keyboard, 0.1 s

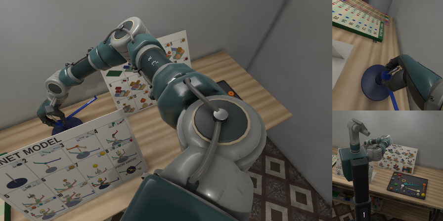R -462 612 319, 3 99 -15, -99 1 -12, 22, tips 15 28 124, 24 65 125, 6 65 125, -10 43 56, -22 42 51. Base. Head -62 58. Camera 696, 0 85 53, 100 0 0

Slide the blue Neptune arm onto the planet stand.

> f11 w1 k2 x15
